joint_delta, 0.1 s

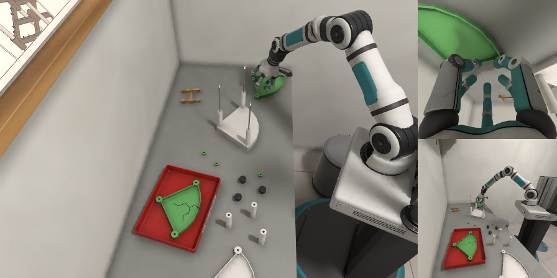R joints 37 49 83 16 33 -94, 632 -381 84, 30 -4 -95, 68 71 19, 46, tips 0 -31 147, 29 -10 147, 18 25 147, -18 25 147, -29 -10 147. Torso joints 598. Base. Camera 233 787 1110, 34 -54 -77, -88 -48 -5

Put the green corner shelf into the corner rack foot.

R509534410427598742499t500500500i501500500m500500500r500500500l500500500 B500500500
